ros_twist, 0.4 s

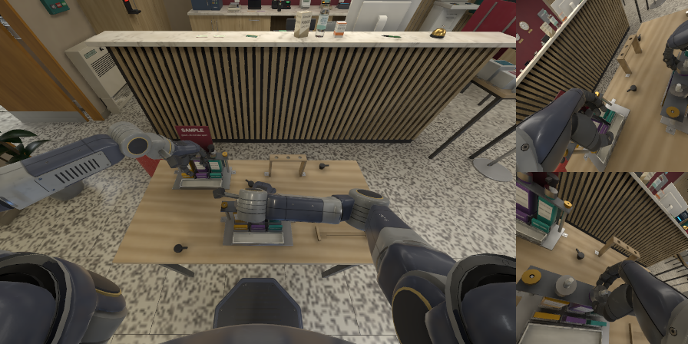R 405 2 155, 0 1 -100, 97 -25 0, 28, tips 15 25 124, 23 68 125, 6 68 125, -10 42 57, -22 42 51. L 498 221 244, 0 0 -100, -82 57 0, 41, tips 15 -19 124, 24 -75 126, 6 -75 126, -10 -40 66, -21 -39 59. Base. Head 0 52. Camera 109 2 720, 61 0 -79, 0 -100 0

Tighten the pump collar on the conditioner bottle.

right_twist: {linear: {x: 0.002, y: 0.000, z: 0.000}, angular: {x: 0.01, y: -0.01, z: 0.36}}
right_gripper: {position: 0.014}
right_thumb: {thumb_x: -0.006, thumb_y: -0.053, thumb_z: 0.018}
right_index: {index_x: 0.005, index_y: 0.027, index_z: 0.008}
right_middle: {middle_x: 0.001, middle_y: 0.028, middle_z: 0.011}
right_ring: {ring_x: 0.000, ring_y: 0.000, ring_z: -0.001}
right_little: {little_x: 0.000, little_y: 0.000, little_z: 0.000}
left_twist: {linear: {x: 0.000, y: 0.000, z: 0.000}, angular: {x: 0.00, y: 0.00, z: 0.00}}
left_gripper: {position: 0.041}
left_thumb: {thumb_x: 0.000, thumb_y: 0.000, thumb_z: 0.000}
left_index: {index_x: 0.000, index_y: 0.000, index_z: 0.000}
left_middle: {middle_x: 0.000, middle_y: 0.000, middle_z: 0.000}
left_ring: {ring_x: 0.000, ring_y: 0.000, ring_z: 0.000}
left_little: {little_x: 0.000, little_y: 0.000, little_z: 0.000}
cmd_vel: {linear: {x: 0.000, y: 0.000}, angular: {z: 0.000}}
head: {pan: 0.00, tilt: 0.00}
